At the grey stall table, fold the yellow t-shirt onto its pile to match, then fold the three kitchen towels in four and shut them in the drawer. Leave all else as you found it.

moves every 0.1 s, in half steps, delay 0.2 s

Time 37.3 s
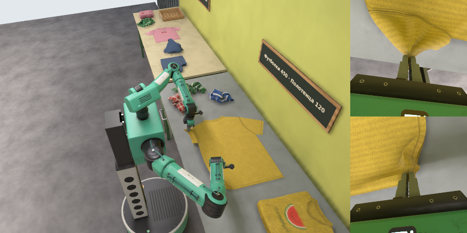C543 R550866480512599504523501403004e527777393 L504853586488599498524500403004e476769669

R525484508495500516500 L557468516498500506500
R527486508495500516500 L559472516498500506500
R527488508497500518500 L561476518498500506500
R529490508497500518500 L561480518500500506500
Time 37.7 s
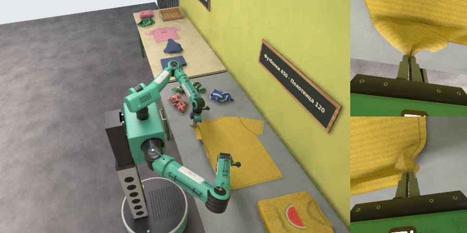C543 R556863481500600500523500403003e531774398 L516845589483599496524500403004e478765668

R529494508495500516500 L561486518500500506500
R529496508495500516500 L563492518498500506500
R527496508495498516500e525498538 L563496518498500506500e534502476
R526498506495498516500 L563500518498500506500e538502471
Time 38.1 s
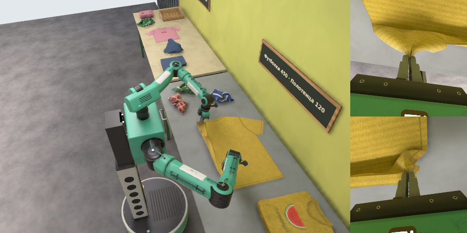C543 R562861483487599498523501403003e536774403 L529841592478598496524501403004e483764664

R528500506495500516500 L563504518498500506500
R526504506495500516500 L561512518498500506500
R527506508495500516500 L561516516500500506500
R525508508495500516500 L559520516500500504500
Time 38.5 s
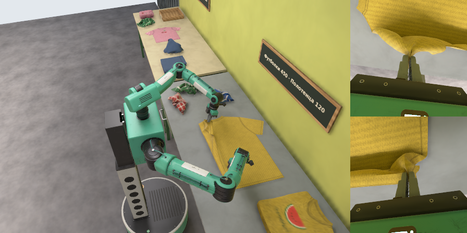C543 R568861484474597494524501403003e541774411 L543841596473596494524500403004e489765659

R525508508495500516500 L557522516498500504500
R522510506495500516500 L553528516498500506500e539522461
R522512506495500516500 L549532515498500506500
R522514504497500516500 L549536515500500506500
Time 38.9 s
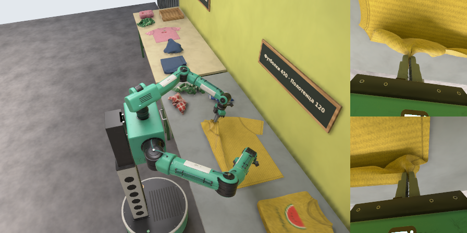C543 R574863486462592491524500403003e545778419 L556846599469595493524500403004e497770653

R520514505497500516500 L547540513498500506500
R516516505495500516500 L541542511498500506500
R514518505495500516500 L537546512498500504500
R514518505495498516500 L533548512500500504500
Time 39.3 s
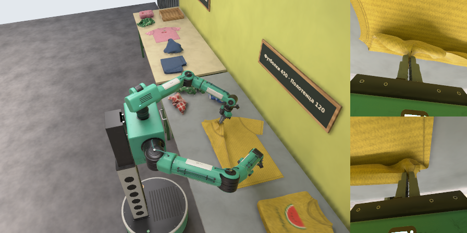C543 R579865487451587489523501403003e549782428 L566853602464593492524500403004e505776645

R512520503495498516500 L529550508500500506500
R510520503495500516500e512530565 L524550506498500506500
R508520501495500514500e508530560 L518546505498500506500
R506514504497500512500 L512540505500500504500
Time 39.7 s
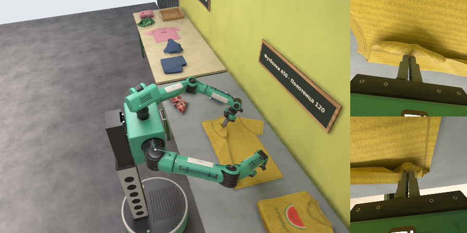C543 R582870488441579486524501403003e551788438 L574863604459591491524501403004e511784636

R500512502497500510500 L508532503500500502500
R498508500499500508500 L504522502500500502500
L500512502
hold
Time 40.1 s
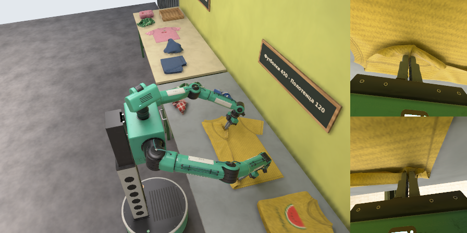C543 R584873488433573485523501403003e552793447 L578872605456589489524500403004e514792627

L496498500
hold
R498498500
hold
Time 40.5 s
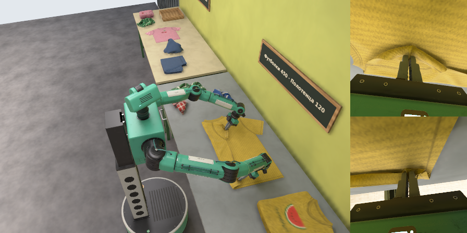C543 R584874489432571484523501403003e552795448 L578874605456589490524501403004e515794625

hold
R498498498498500498500 L488500497500502500500
R498500496 L478500496e495492510
R498500496498500498500 L474500496
R498502494498498498519 L476500496498500498518
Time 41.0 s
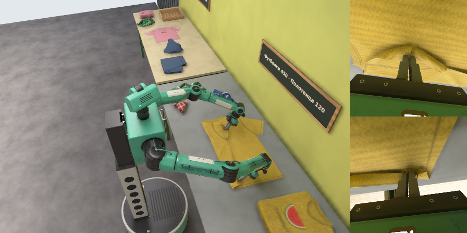C543 R584874488432572484523501403003e552795448 L578874605455589490524501403004e515793626

R499502492 L484500495
R501500488500500500536 L492498499500500500527
R501498484 L498498498
R501496482500500500512 L498498498500500500512
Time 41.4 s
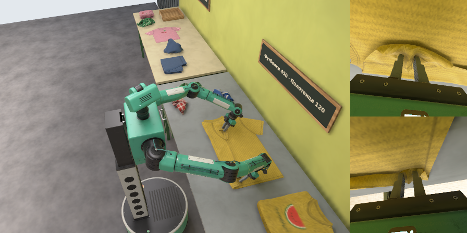C543 R585875487433572483524499403023e552795448 L573875604456589489523500403022e512791631

R503494484 L498496500
R505492490 L502494504
R514490499502500496500 L514492505
R526486506503500492500 L528490506500500498500
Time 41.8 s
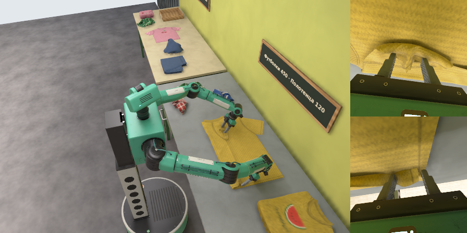C543 R585875484433572483524499403055e552794446 L573875604456589490523500403055e513791631

R537478510505500484500 L543484511501500492500
R541470511506500476500 L551476513505500482500
R545460513508500469500e503456490 L555464514508500471500
R547452513508500467495 L553452514508500467495
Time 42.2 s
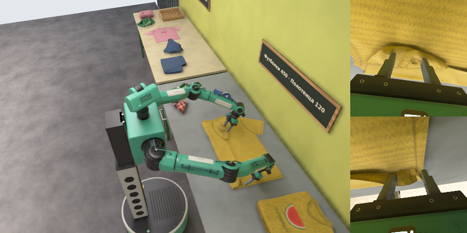C543 R591872485437576484524500403055e552793447 L579873605458590490523500403055e515792626

R547444515508500465500 L553440516508500467500e499452510
R545440513508500467500 L555432514508500467500e497454510
R541438511508500469500 L551428513508500467500e499456512
R535440508508500471500 L545436511508500471500
